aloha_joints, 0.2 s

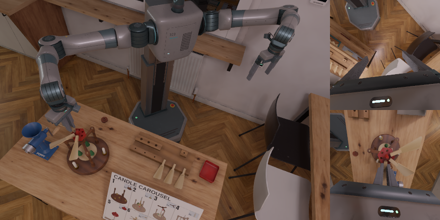R joints 95 98 -86 98 -89 99 -38, 375 -705 291, 0 0 -100, 61 -79 0, 11. L joints 116 58 -96 116 110 -98 59, 500 317 405, 0 0 -100, 0 100 0, 128. Torso joints 783. Base. Camera 1006 -607 1185, -50 33 -80, 44 89 10
[2.026, 1.015, -1.679, 2.033, 1.912, -1.712, 1.029, 1.00, 1.654, 1.717, -1.496, 1.707, -1.562, 1.726, -0.670, 0.09, 0.783, 0.000, 0.000, 0.000]

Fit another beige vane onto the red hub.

[2.026, 1.015, -1.679, 2.033, 1.912, -1.712, 1.029, 1.00, 1.645, 1.720, -1.506, 1.712, -1.562, 1.707, -0.668, 0.06, 0.783, 0.000, 0.000, 0.000]
